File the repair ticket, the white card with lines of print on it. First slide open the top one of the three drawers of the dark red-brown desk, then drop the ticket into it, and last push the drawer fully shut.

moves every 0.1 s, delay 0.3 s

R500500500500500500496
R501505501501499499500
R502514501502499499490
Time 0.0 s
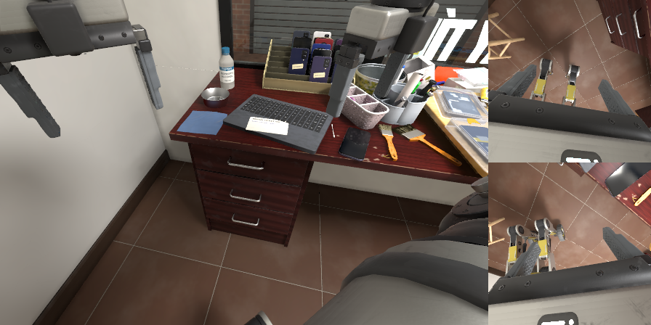C544 R548545328500600500585500552110e605493284 L458539309500600500585500552110e413496254

R503527503504498498500
R504538505506496496490
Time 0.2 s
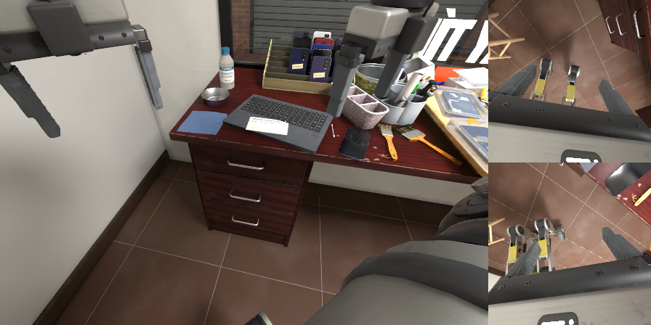C544 R548547328501600501585499553098e605493284 L458539309500600500585500552110e413496254

R505546505507495495500
R506550505507495494491
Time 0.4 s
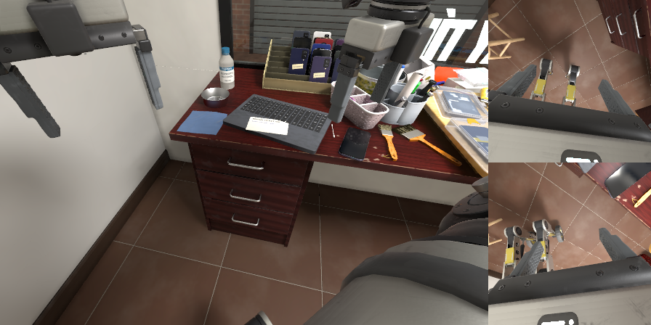C544 R549551329502600503584497554098e606495284 L458539309500600500585500552110e413496254

R506552506508495494500
R506552506508495495490
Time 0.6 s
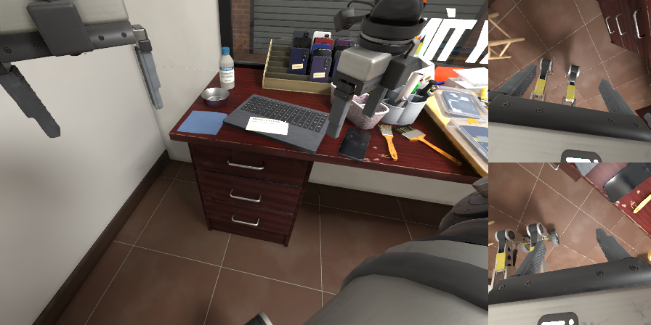C544 R550561330506599508582490557088e606497286 L458539309500600500585500552110e413496254

R506551506508495495500
R506551506508494494489
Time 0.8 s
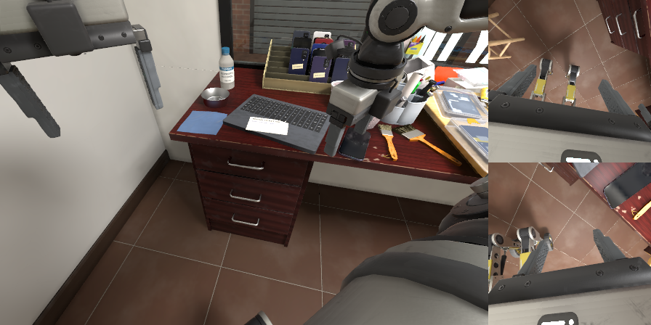C544 R551573331510598514579483559079e606499289 L458539309500600500585500552110e413496254

R502551508509494494500
R497549510509494494500
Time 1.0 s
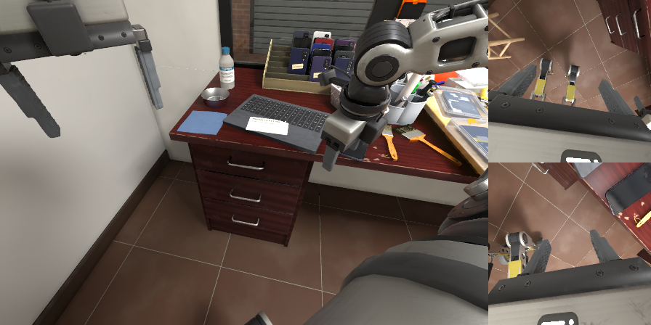C544 R553584333513597520576477561069e605502293 L458539309500600500585500552110e413496254

R493542511509494495491
R492532511508496495500e507590499
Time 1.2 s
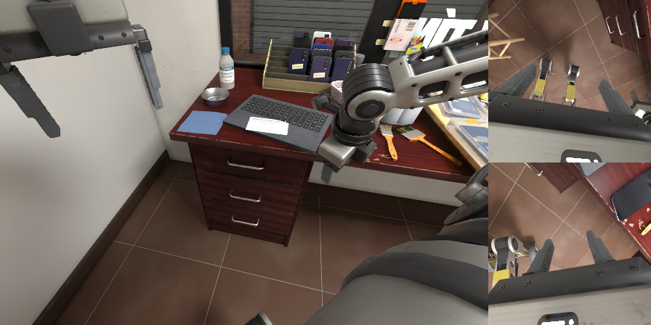C544 R553595334516595527572470563058e605510299 L458539309500600500585500552110e413496254

R492524511507497495500e501586490
R487521512507496495500
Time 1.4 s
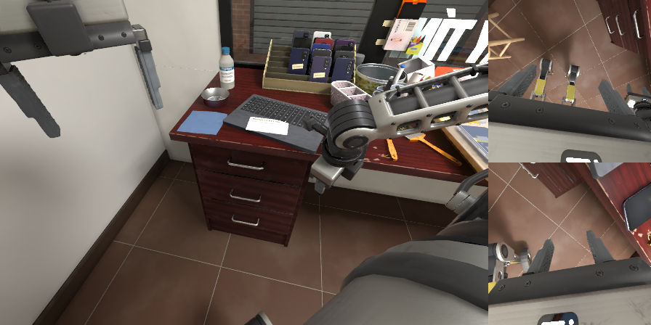C544 R552604336518592533567463564049e607526303 L458539309500600500585500552110e413496253

R484522513510494493500
R478519516513492491500
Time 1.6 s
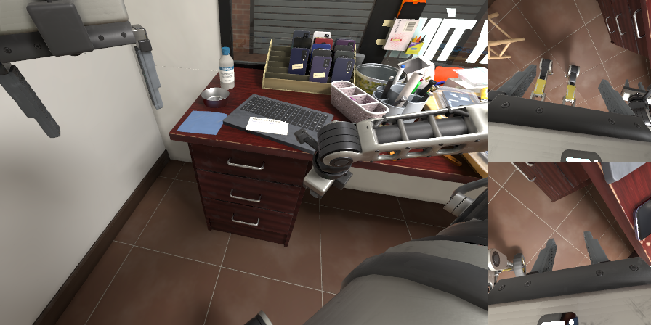C544 R550610339521590539565458564049e607545301 L458539309500600500585500552110e413496254

R474517517513491490500
R470514518513491490497
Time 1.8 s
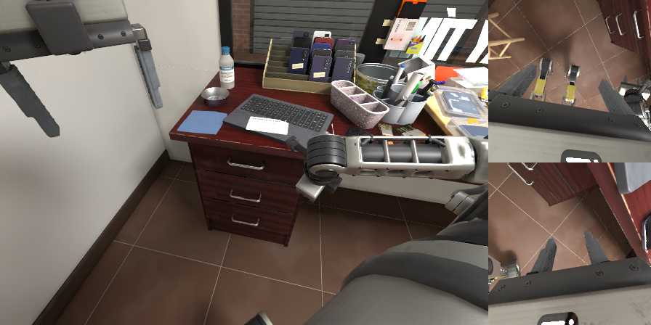C544 R545616342524585548558448563049e603559299 L458539309500600500585500552110e413496254

R466511519514491491500
R463508520514491491500
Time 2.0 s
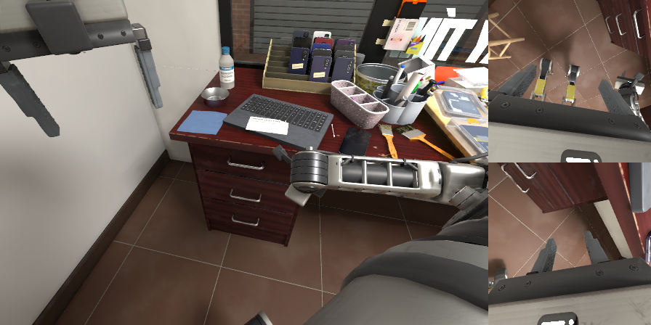C544 R541618345526580555552441562049e597570300 L458539309500600500585500552110e413496254

R461506521514491491500
R460506521513491491500
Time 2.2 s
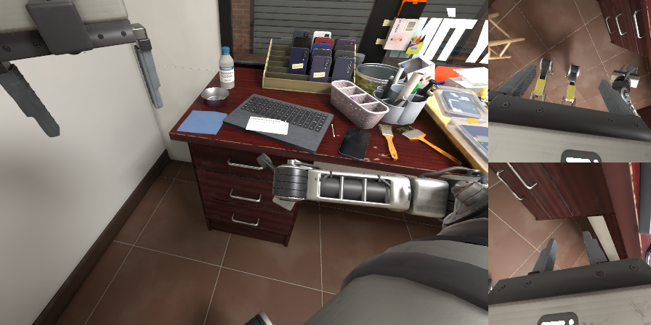C544 R534621349528572564543431559046e589577300 L458539309500600500585500552110e413496254

R460506521513491491500
R460506521513491491497
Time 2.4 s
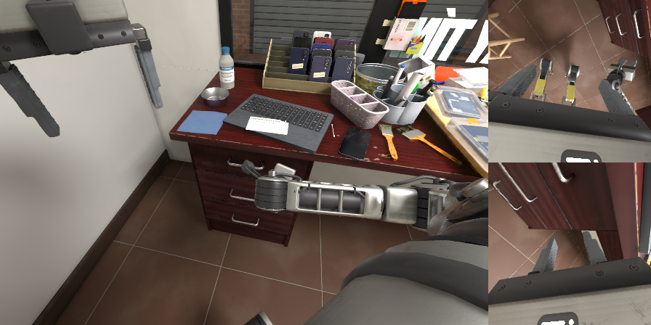C544 R525622353528563573534423554046e581583302 L458539309500600500585500552110e413496254

R461505521513491491500
R465504518512492492500
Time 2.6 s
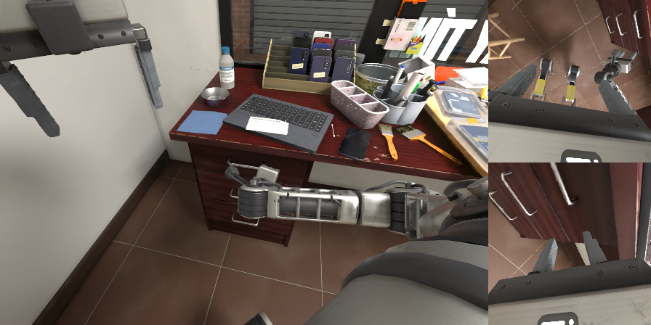C544 R515624359527551582523414546045e573587303 L458539309500600500585500552110e413496254

R473504513509494494500
R483503509505496497500
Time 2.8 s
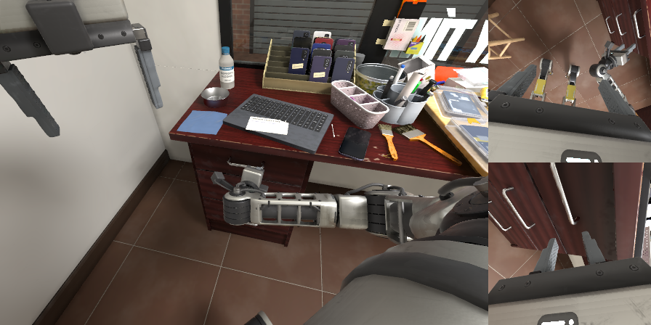C544 R506625363525541588514409539043e565589304 L458539309500600500585500552110e413496254

R493501505502498499500
hold
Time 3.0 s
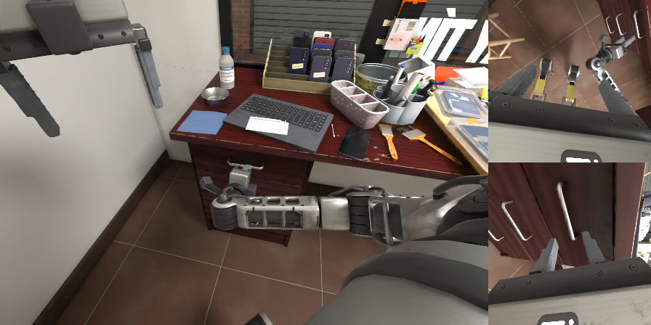C544 R502626365523536590510407535043e559590305 L458539309500600500585500552110e413496254

hold
hold
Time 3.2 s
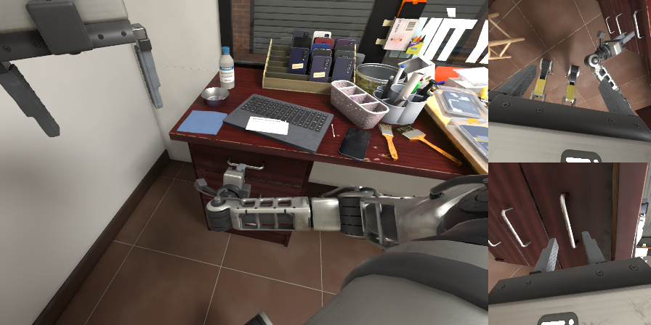C544 R500626367522534591508406533043e557590305 L458539309500600500585500552110e413496254

hold
R501501500
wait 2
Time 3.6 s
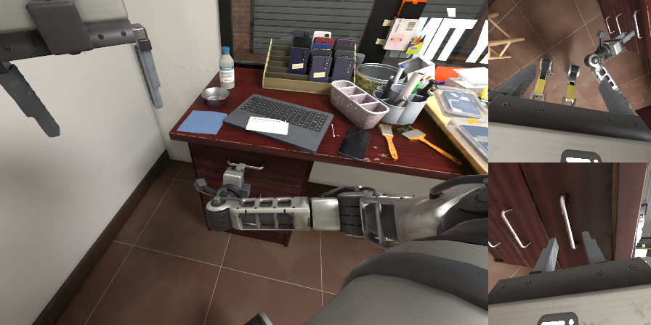C544 R500626367522534591508406533043e557590305 L458539309500600500585500552110e413496254

R501500500
hold
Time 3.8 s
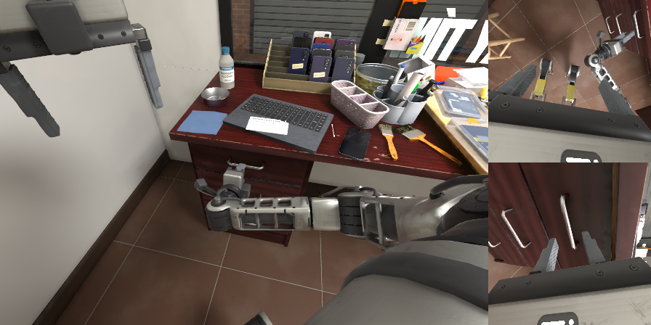C544 R500626367522534591508406533043e557590305 L458539309500600500585500552110e413496254

R500500501500500500497
R501503507
R502506516500500500496
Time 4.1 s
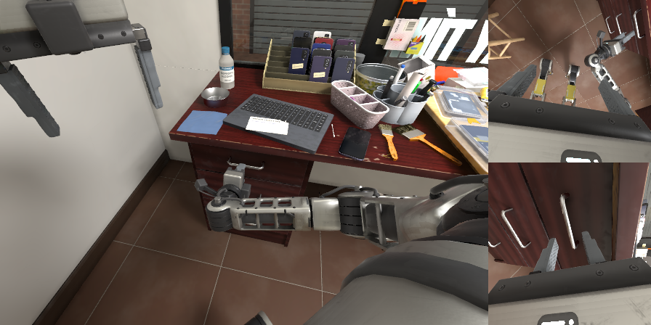C544 R500626367522534591508406533043e558590305 L458539309500600500585500552110e413496254

R504509525e496494507
R504511530500500500497
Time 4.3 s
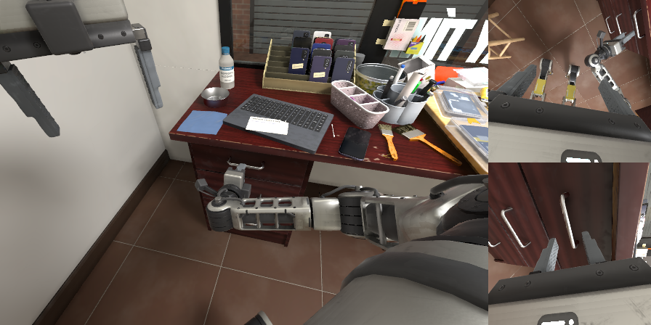C544 R500626367522534591508406533040e557590305 L458539309500600500585500552110e413496254

R504511528
R503509522
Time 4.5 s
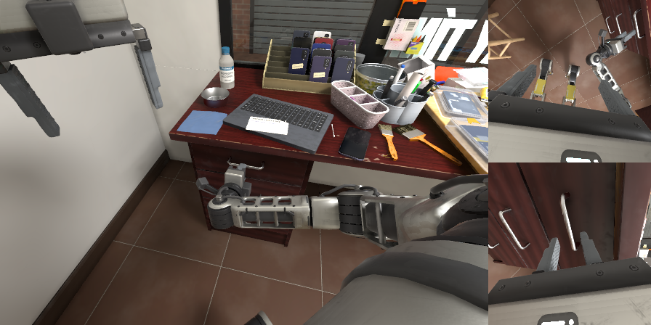C544 R501628371522534591508406533037e556589307 L458539309500600500585500552110e413495254

R502505513
hold
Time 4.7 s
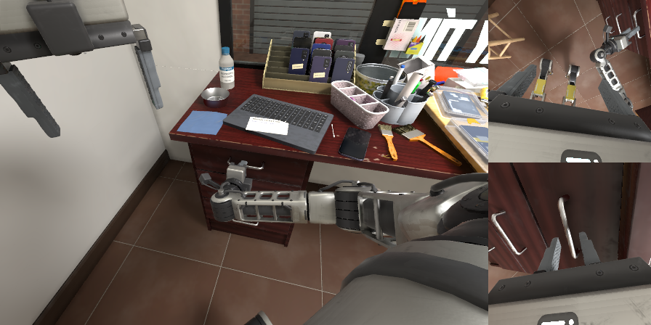C544 R502631379522534591508406533034e555588308 L458539309500600500585500552110e413496254

hold
R500500500500500500474
